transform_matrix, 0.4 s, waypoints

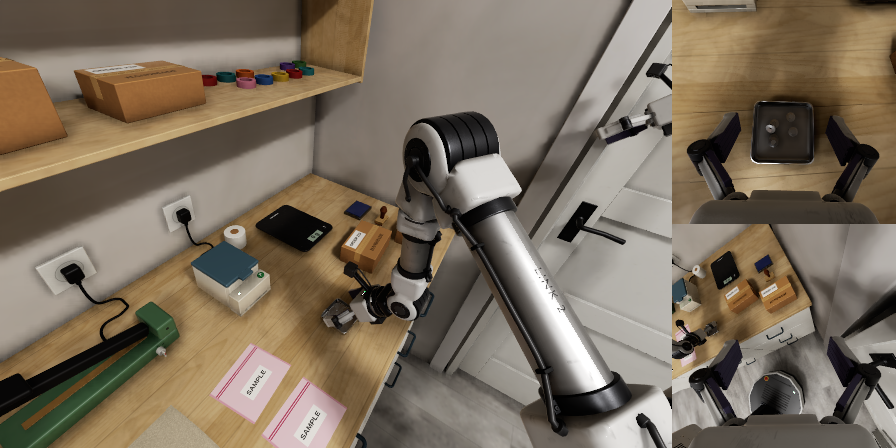R 591 -226 451, 52 43 -73, 37 -89 -26, 96. L 521 381 37, 52 44 -73, 64 -77 0, 96. Camera 78 554 659, 76 -24 -61, -23 -97 9
right matrix: 0.766 0.372 0.524 0.591 0.135 -0.890 0.435 -0.226 0.628 -0.262 -0.732 0.451; gripper: 0.096
left matrix: 0.561 0.643 0.521 0.521 0.470 -0.765 0.439 0.381 0.682 -0.002 -0.732 0.037; gripper: 0.096

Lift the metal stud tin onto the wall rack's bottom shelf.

right matrix: 0.765 0.373 0.525 0.591 0.135 -0.890 0.435 -0.226 0.629 -0.262 -0.732 0.451
left matrix: 0.561 0.643 0.521 0.518 0.469 -0.766 0.440 0.378 0.682 -0.003 -0.731 0.017
